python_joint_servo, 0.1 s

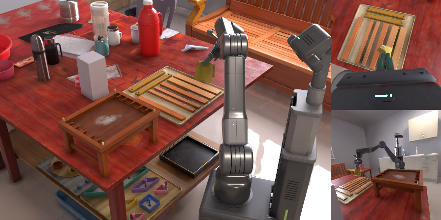R joints 74 45 47 35 77 104, 313 -625 188, 58 -3 -81, -5 -100 0, 3. Torso joints 295. Base. Camera -37 1224 1201, 24 -79 -57, -96 -28 -1
arm.servo_j([1.288, 0.790, 0.825, 0.603, 1.340, 1.812])
arm.gripper.move(0.003)
torso.move(0.295)
base.move(0.000, 0.000, 0.000)

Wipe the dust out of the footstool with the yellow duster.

arm.servo_j([1.226, 0.731, 0.885, 0.611, 1.371, 1.781])
arm.gripper.move(0.000)
